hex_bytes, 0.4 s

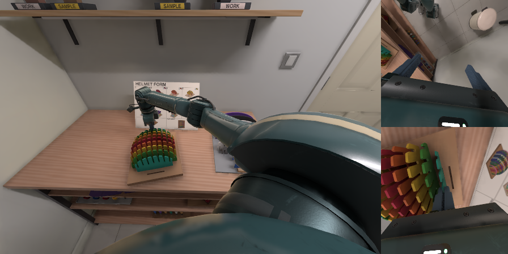R -209 481 542, 0 100 0, -21 0 98, 3. L -404 127 -147, -1 100 0, -71 0 -71, 110. Base. Head -45 41. Camera 585, 0 65 76, 100 0 0

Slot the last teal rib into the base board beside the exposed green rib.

8028077B57FC7FA7FFD70800800800800800800000800800800800800
